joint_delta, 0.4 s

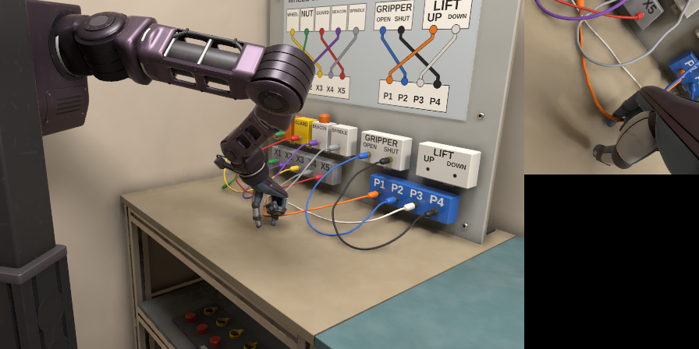R joints -55 82 10 126 21 -61 93, 289 -390 16, -15 1 -99, 81 -58 -13, 17, tips 13 19 104, 13 59 106, 5 37 62, -8 34 56, -18 33 50. Torso joints 739. Base. Camera -652 -627 408, 93 25 -28, 26 -97 1

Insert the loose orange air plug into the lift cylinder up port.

R507504484508492489510499t500500500i500498500m500500500r500500500l500500500 B500500500
